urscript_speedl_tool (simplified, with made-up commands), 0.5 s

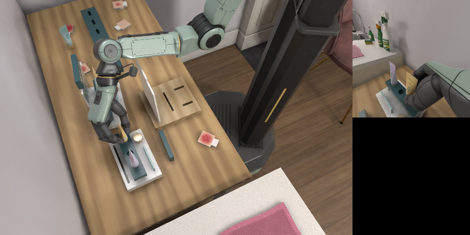R -172 802 382, 39 86 -33, -61 -3 -80, 17, tips 20 38 149, 31 74 150, 8 73 150, -13 52 68. Base. Camera 934, 0 88 48, 100 0 0

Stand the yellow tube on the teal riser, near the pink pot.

speedl(in_tool([-0.012, -0.001, 0.019, 0.01, -0.01, 0.01]), a=5)
rq_move(251)
set_thumb([0.000, 0.000, 0.000])
set_index([0.000, 0.000, 0.000])
set_middle([0.000, 0.000, 0.000])
set_ring([0.000, 0.000, 0.000])
set_base([0.000, 0.000, 0.000])
